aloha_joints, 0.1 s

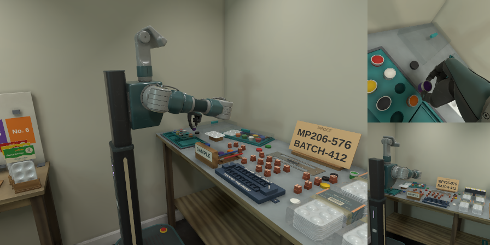R joints 76 3 -90 109 39 -91 85, 420 199 79, 1 0 -100, 95 32 1, 13, tips 15 27 124, 16 66 125, 7 44 66, -10 41 59, -21 40 54. Torso joints 640. Base. Camera -270 -1091 488, 42 87 -25, 90 -44 -4
[1.322, 0.049, -1.571, 1.906, 0.674, -1.593, 1.487, 0.13, 0.015, 0.027, 0.124, 0.016, 0.066, 0.125, 0.007, 0.044, 0.066, -0.010, 0.041, 0.059, -0.021, 0.040, 0.054, 0.640, 0.000, 0.000, 0.000]

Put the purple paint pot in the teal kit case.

[1.330, 0.102, -1.609, 2.066, 0.685, -1.499, 1.382, 0.00, 0.015, 0.032, 0.123, 0.016, 0.062, 0.124, 0.006, 0.044, 0.066, -0.010, 0.041, 0.059, -0.021, 0.040, 0.054, 0.640, 0.000, 0.000, 0.000]
